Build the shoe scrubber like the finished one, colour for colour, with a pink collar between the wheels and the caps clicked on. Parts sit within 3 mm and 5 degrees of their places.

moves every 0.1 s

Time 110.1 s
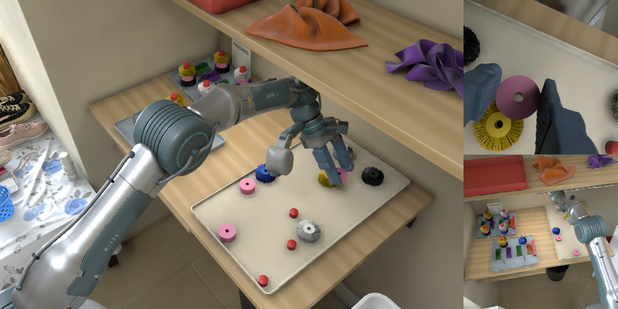C544 R567688417544580459430502429041e474613378

R446492530500498501500
R446492529500498501500
R446492530500498501500
R447492530500497501500
R447493529
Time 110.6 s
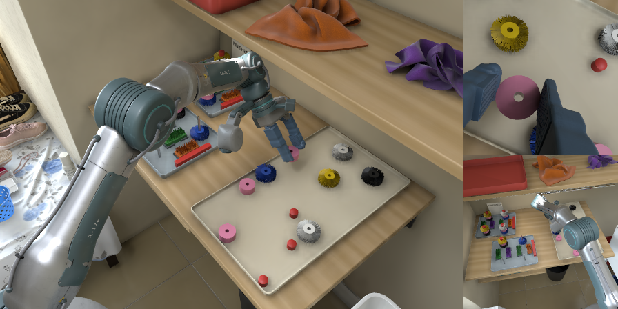C544 R536684436546580461434501425041e458605384

R447492529500498500500
R447492530500497500500
R447492530500497501500
R447492529500497501500
R447492529
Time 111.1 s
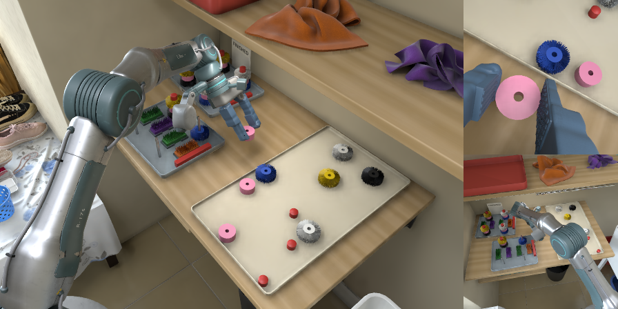C544 R507680453548580463438500422041e444604391

R447492529501498500500
R448492529501497500500
R449492528
R455493525500498501500
R463495520
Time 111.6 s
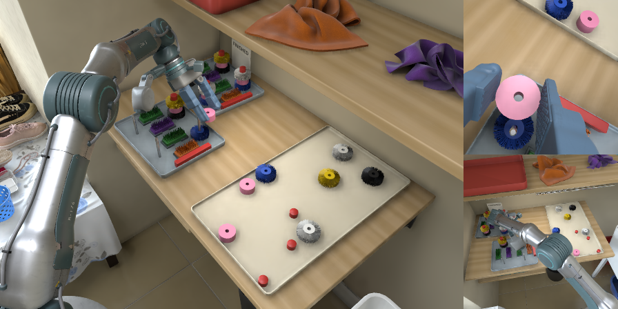C544 R483677468549580465441501420041e431609399

R475496513
R485497507
R494498502
hold
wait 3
R500498498
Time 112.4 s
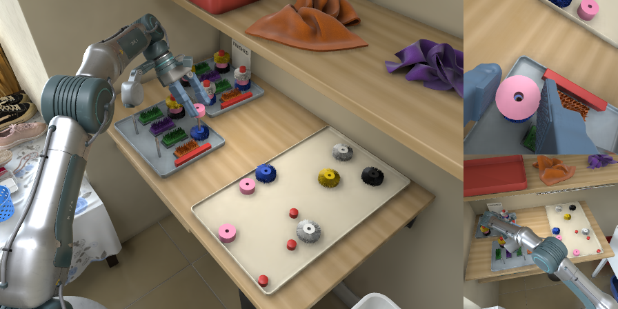C544 R475676472549580465441500419041e428613402

R500498497
hold
R500498498
hold
hold
R500503498
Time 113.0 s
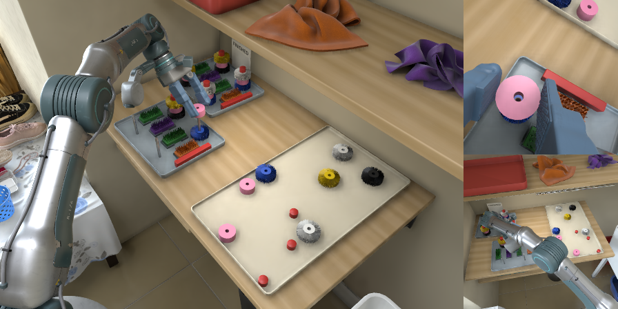C544 R475676472549580465441500419041e428612401

R500507498
R500509498
R500510499
R499514499
R499519498
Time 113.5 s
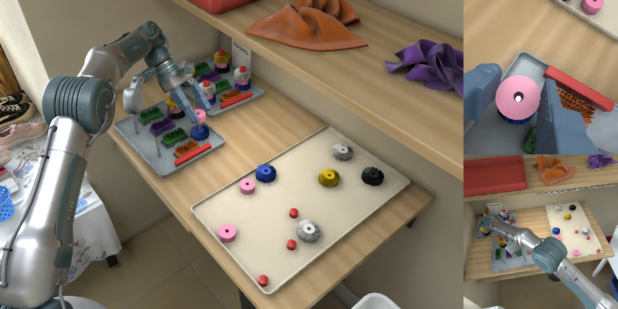C544 R475682472549580465441500419041e428614402

R500521498501499500500
R500520498
R500514499
R499509499
R500504499
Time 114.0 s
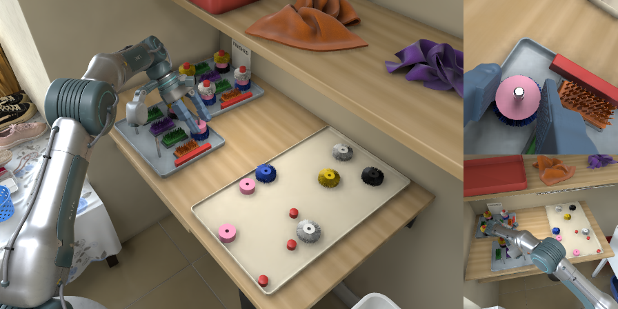C544 R475692472549580466441501419041e428616403

hold
R500499498
hold
R500499498500500500510
R500499499500500500507
hold
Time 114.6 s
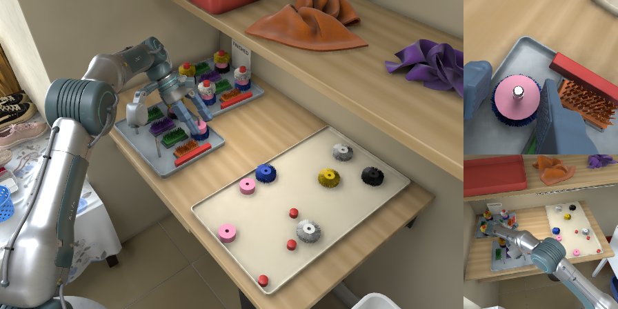C544 R475693472549580466442501419048e428616403

hold
R499498498
hold
R500497497
R501490495
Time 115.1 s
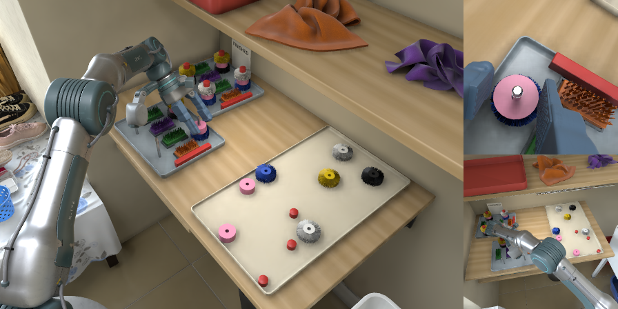C544 R475692471549580466442501419048e428615403

R505483491501501501500
R516486477504504506500
R527493464508508511515
R530499461512510514500
R526503465515510516500
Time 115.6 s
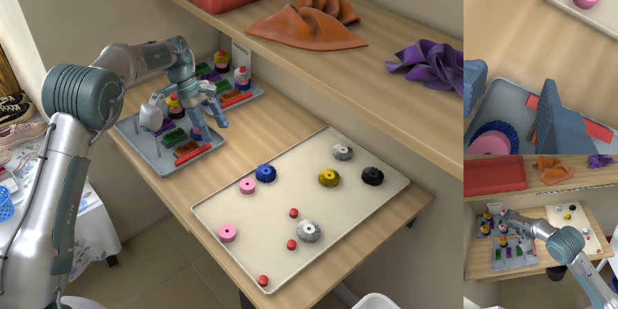C544 R485688459534589471434501425054e436601391

R530506465519512520500
R537506464523514523500
R540505470524515521500
R539503479522515516500
R542502490521517513500
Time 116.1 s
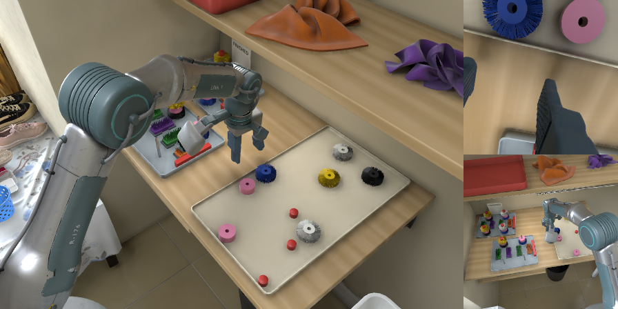C544 R506692442495599510415501447063e453589369

R549500496521519512500
R557498502521522510500
R563496507521524508500
R565494510520524505500
R566493511518522503500
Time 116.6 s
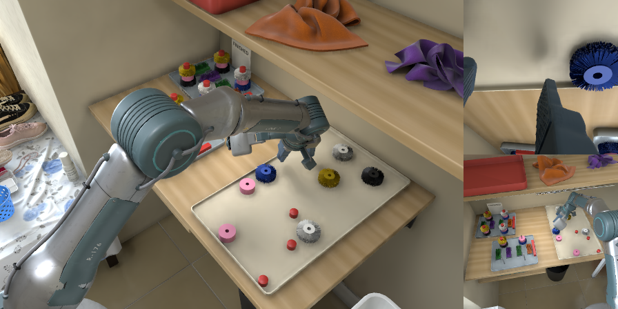C544 R539691444494587548401500486063e471595361

R565493512515517501500
R564494512511512500500
R556495511507506500500
R546496509
R531497507
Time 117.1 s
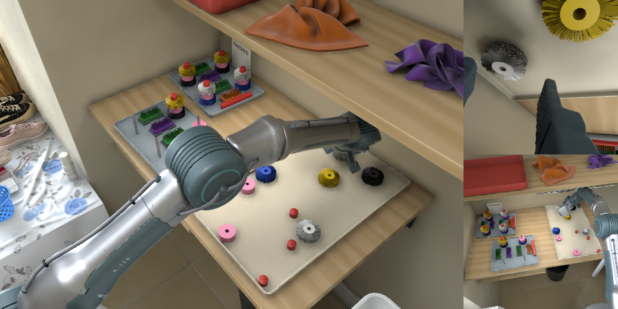C544 R569688449500580560400500501063e488614361

R518498504
R507498502
hold
hold
hold
hold
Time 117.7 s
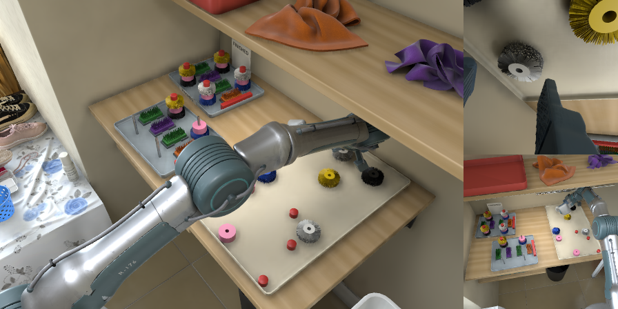C544 R573688450501580561400500501063e491621362

hold
R498498500
R498498501
R498499501
hold
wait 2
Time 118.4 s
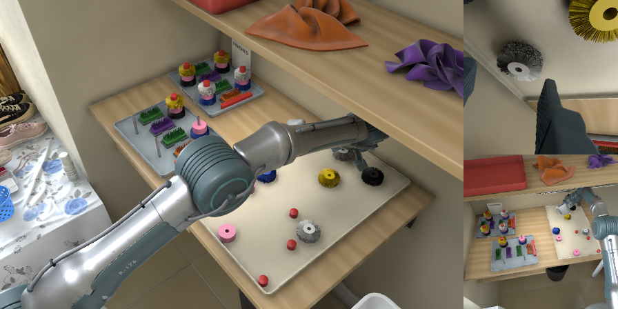C544 R572688450501580560400500501063e491621362

R498508507
R498517514
R499520515
R500515511
R500510508
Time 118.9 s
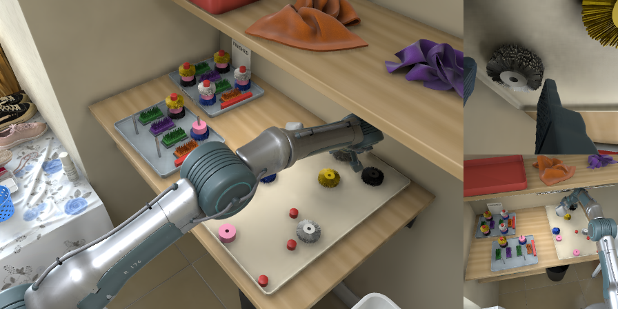C544 R572696456501580560400500500063e493628366

R500507506
R499504503
hold
hold
hold
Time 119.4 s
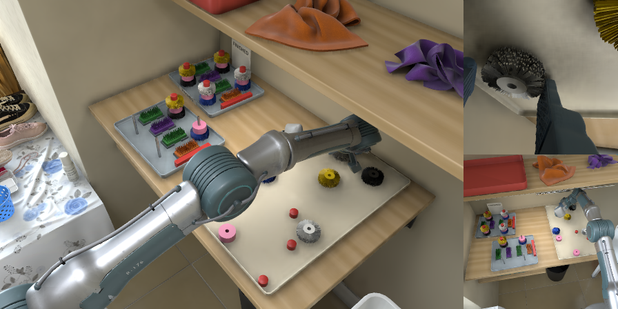C544 R573698458501580561400500501063e493631367

R499498499500500499482
hold
R498498500500500500500
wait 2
R499499499
hold
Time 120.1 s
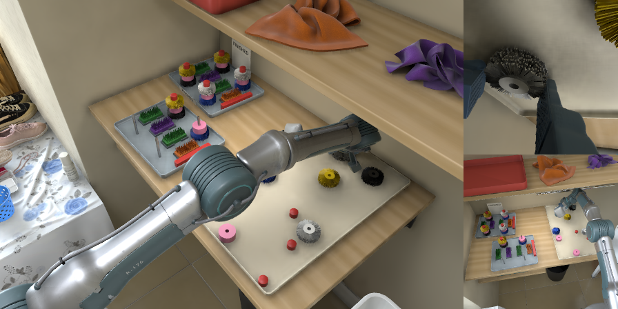C544 R573698458501580560400501501054e493631367

hold
hold
hold
R498499498
hold
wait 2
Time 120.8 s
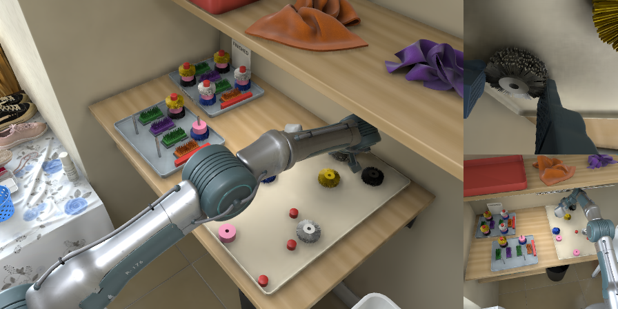C544 R573698458501580560400501501054e493631367

R494492500
R486485502
R469480505
R452481509
R441482511499498500500
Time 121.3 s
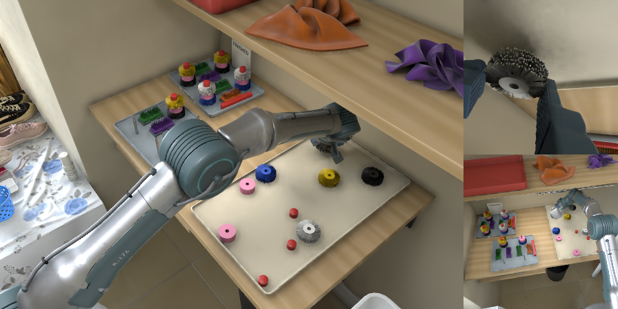C544 R558691461501579561400501501054e485615367

R438484511499497500500
R439486511500497501500
R439486511500496501500
R439486510500496501500
R439486510500496500500
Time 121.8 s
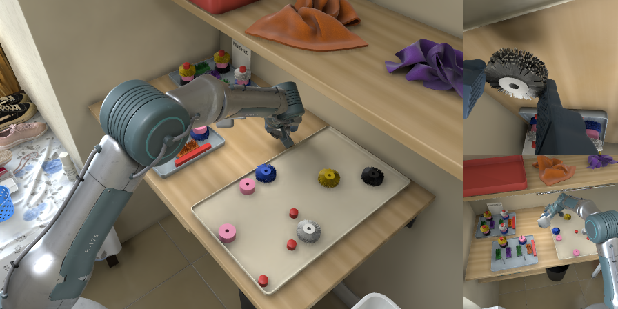C544 R525684468498580561400501495054e466596367

R438486510500496500500
R438486511500496501500
R439486511500496501500
R440486511500496500500
R439486511500497501500
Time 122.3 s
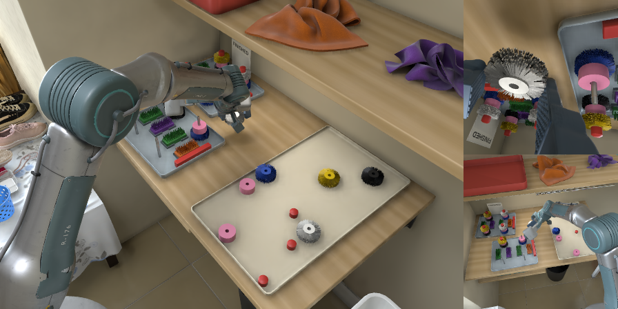C544 R492677475494580560401502489054e449584365

R441487510500497501500
R448491508500497500500
R457495507
R471500505500498501500
R484503502
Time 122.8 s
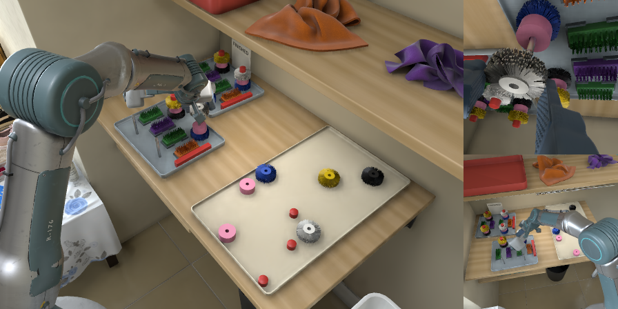C544 R469675479492580560401501485054e438580365

R494502499
hold
hold
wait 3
R501498499
hold
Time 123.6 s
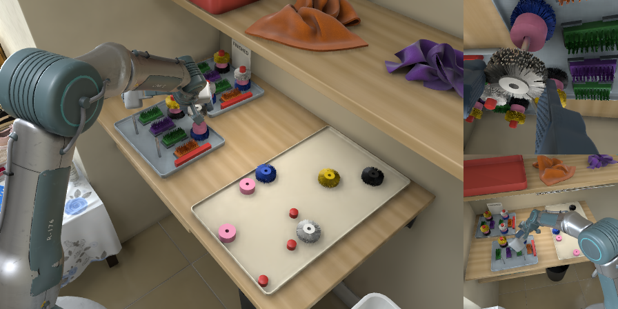C544 R468676479491580560401500485054e437580365

hold
hold
R500502499
R500506499
R500509499
R500510498500500499500
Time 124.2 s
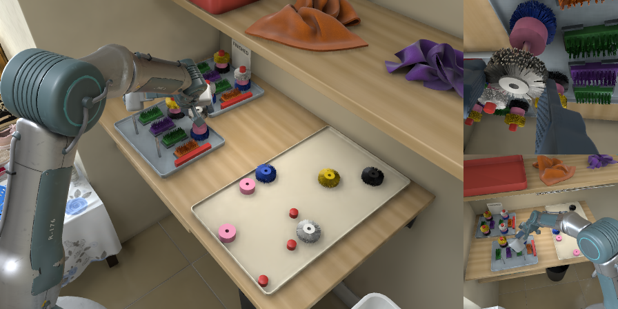C544 R469678480491580560401500485054e438581366

R500514498
R500516499
R500515499
R500510498
R500504498
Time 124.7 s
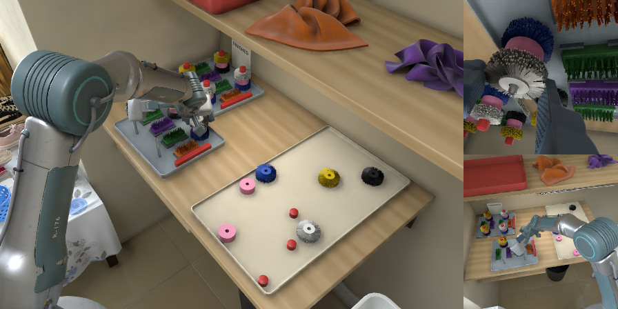C544 R469687480492580559401501485054e439583369

hold
hold
R500499499500500500510
R499499499500500500508
hold
hold
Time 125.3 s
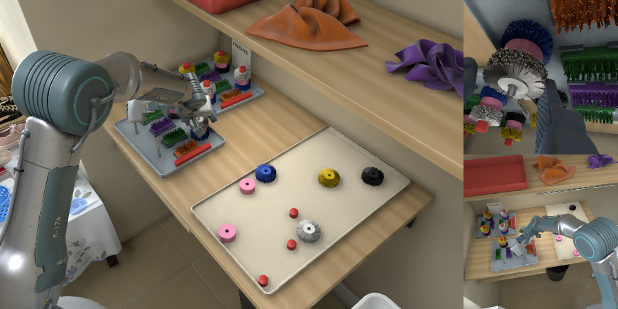C544 R469687480492580559401501485062e439583369

hold
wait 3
R499492498
R499483498
R501469496
R506455492
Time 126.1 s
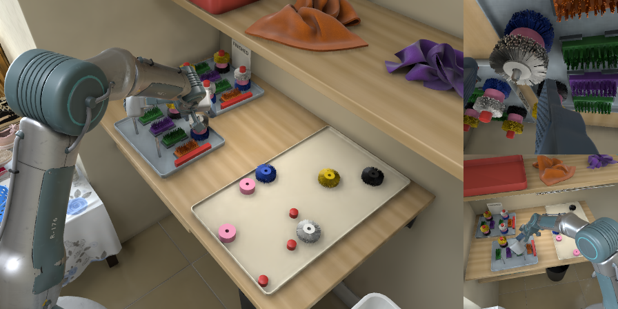C544 R469682479492580560401501485062e438581366

R517459479499501500500
R531483463497503500500
R541504453495504501467
R544513450493504501500
R544513449493504500500
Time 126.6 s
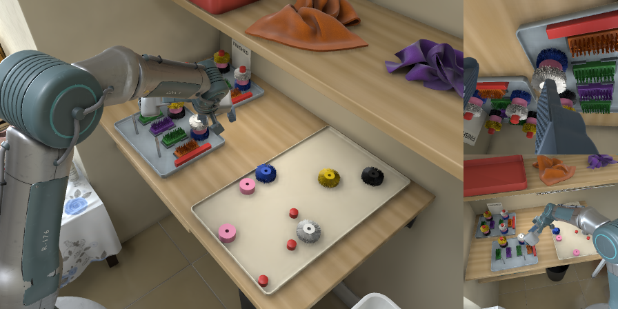C544 R485673460494583555401499489054e441576355

R544513449493504500500
R544514448492505500500
R544514449492505500500
R544514450492505500500
R544514449492505500500
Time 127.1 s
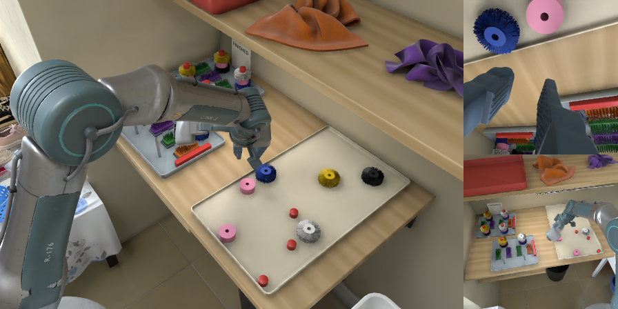C544 R508681433497590544400498498029e449576349

R544514449492505500500
R543513449493505501500
R540513453494504501500
R536511459495504500500
R527509469495503500500
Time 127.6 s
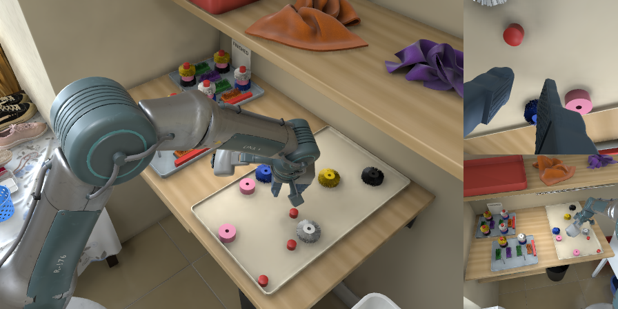C544 R528687410498594535400496505029e460579343

R517505479
R508503489
R503500495
hold
hold
hold
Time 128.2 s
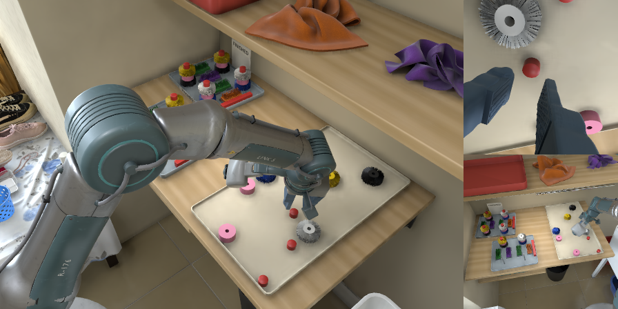C544 R535689402499595532400496508029e463581342

hold
R499499500
R498499501
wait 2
R499499500
hold
R499501501
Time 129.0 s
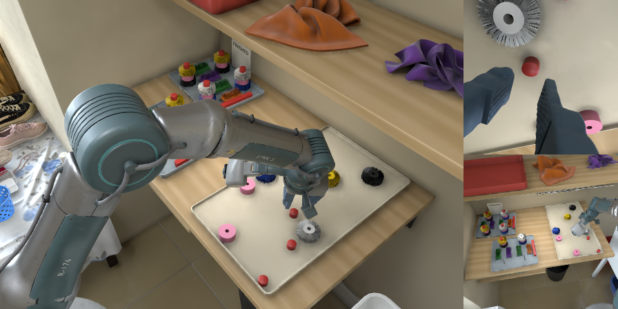C544 R535690402499595532400496508029e463581342

R500511503
R500520506
R500520507
R500514505
R500509503
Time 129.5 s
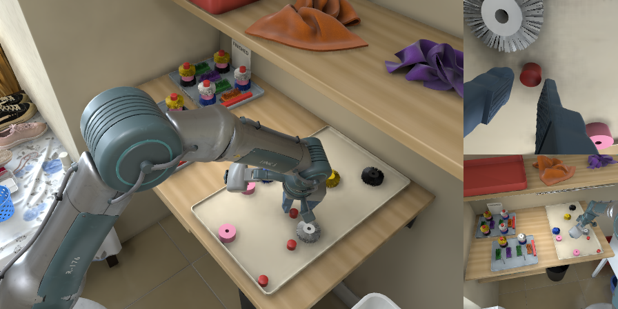C544 R535698405498595532400496507029e467584345

R500505501
R500502501
hold
R499500500
R499499500500500500471
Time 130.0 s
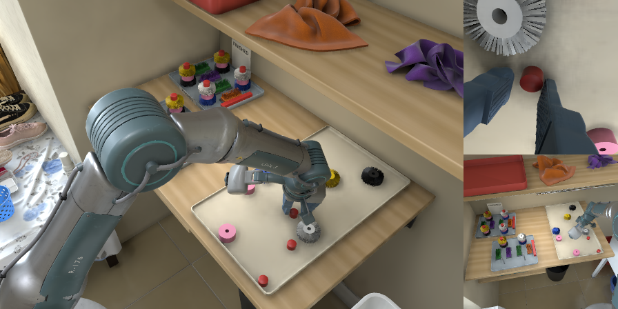C544 R536700406499595532400496508029e468585346

hold
hold
R499499499
hold
hold
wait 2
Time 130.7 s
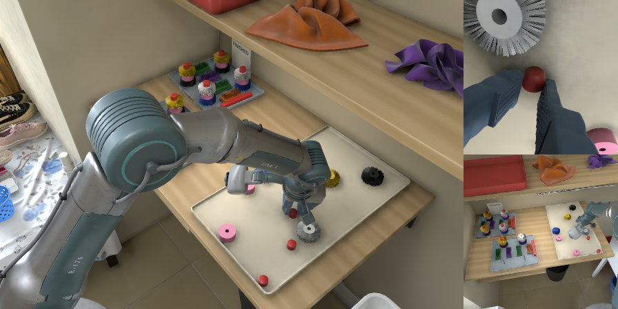C544 R536700405498595532400496508020e468585346

R499490500
R498479501
R492464507
R485455517
R474460530500501500500
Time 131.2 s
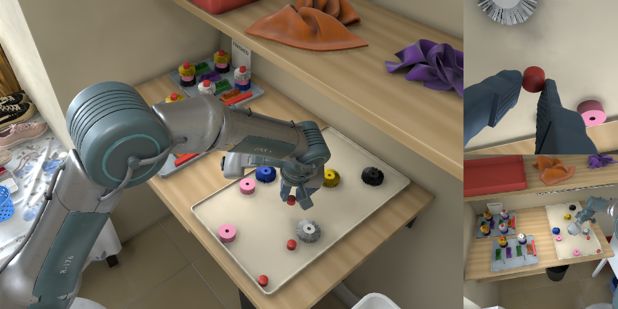C544 R533687409499595532400496508020e462581345

R466474540500503500500
R461487546500504500500
R460493548500504501500
R460496548501505501500
R460497548501506501500
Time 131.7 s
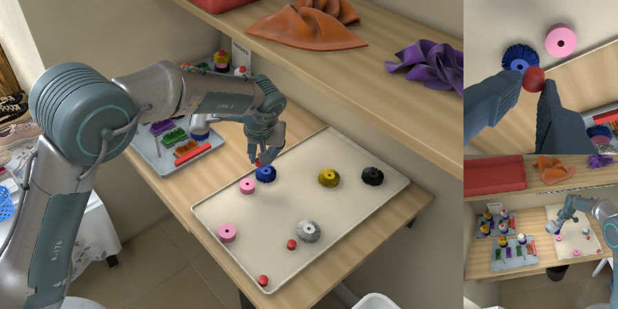C544 R515679431500595531401496514020e451578353

R459497547501506501500
R459497548501506501500
R460496548501506500500
R460497547501506500500
R460497546501505501500
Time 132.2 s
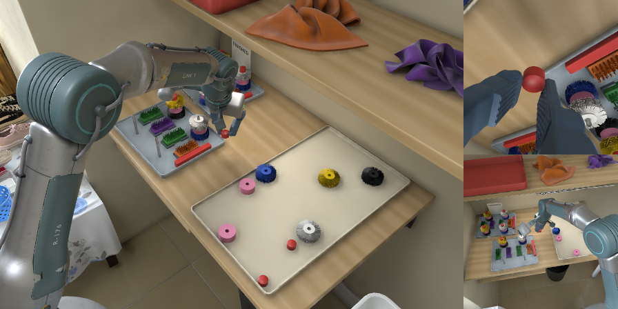C544 R492678460504595531404495527020e443581365

R461496545502505501500
R466497540502504501500
R472497533501503500500
R481497522
R488498512501501500500
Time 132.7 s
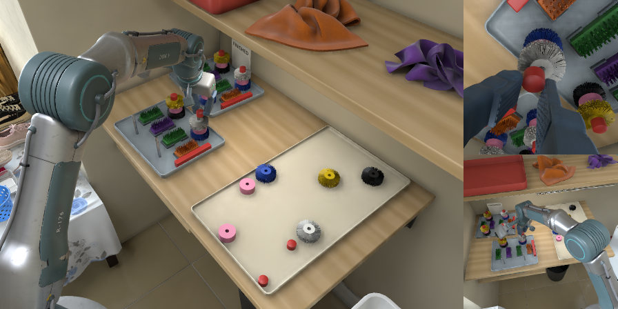C544 R475677480506595531406494534020e438587376

R495498504
hold
R500498499
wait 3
R501498498
R501498497
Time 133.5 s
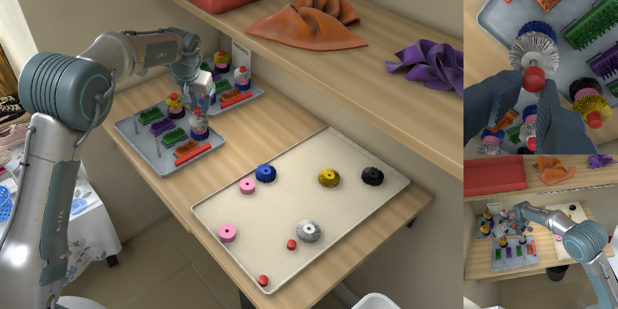C544 R474677482505595532406494534020e437587376

hold
hold
hold
R500502499501500501500
R500507499501500502500
R501509499
